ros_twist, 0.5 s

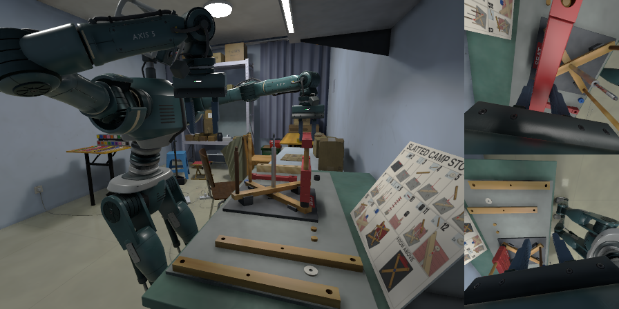R 377 -281 336, -6 18 -98, -97 -24 2, 43. L 609 123 265, 0 0 -100, -100 -1 0, 31. Base. Camera 607 -764 375, -31 93 -19, 95 31 -3

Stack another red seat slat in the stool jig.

right_twist: {linear: {x: 0.000, y: 0.000, z: 0.000}, angular: {x: 0.00, y: 0.00, z: 0.00}}
right_gripper: {position: 0.043}
left_twist: {linear: {x: 0.001, y: 0.001, z: -0.044}, angular: {x: 0.00, y: 0.00, z: 0.00}}
left_gripper: {position: 0.000}
cmd_vel: {linear: {x: 0.000, y: 0.000}, angular: {z: 0.000}}
